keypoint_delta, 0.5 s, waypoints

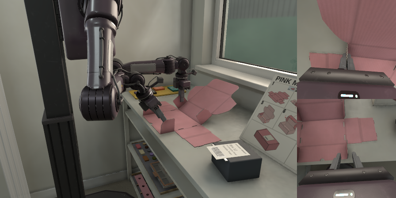R 45 391 894, 50 85 16, 37 -4 -93, 35. L 176 417 1190, 1 100 4, 39 3 -92, 2. Base. Camera 477, -1 32 95, 100 3 0

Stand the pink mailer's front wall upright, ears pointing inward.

R512526505501499500501499500 L500500499499501506503501498 B500500500
